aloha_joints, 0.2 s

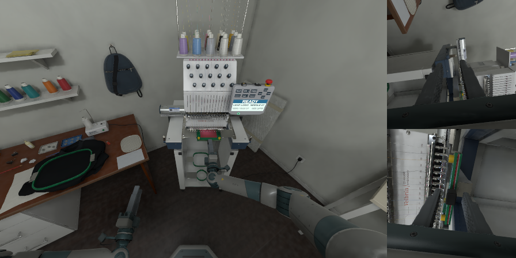R joints 35 23 -82 80 -59 -65 23, 728 -111 178, 100 0 -1, -1 0 -100, 44. L joints 10 52 -89 110 -81 -84 32, 421 290 164, 100 0 0, 0 1 100, 35. Torso joints 938. Base. Head 0 43. Camera 136 1 868, 73 0 -68, 0 -100 0
[0.173, 0.906, -1.554, 1.920, -1.416, -1.466, 0.553, 0.27, 0.615, 0.396, -1.423, 1.398, -1.023, -1.129, 0.397, 0.35, 0.938, 0.000, 0.000, 0.000, -0.001, 0.750]

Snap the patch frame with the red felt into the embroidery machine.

[0.173, 0.906, -1.554, 1.920, -1.417, -1.467, 0.553, 0.27, 0.544, 0.443, -1.432, 1.540, -1.057, -1.211, 0.342, 0.35, 0.938, 0.000, 0.000, 0.000, 0.000, 0.750]
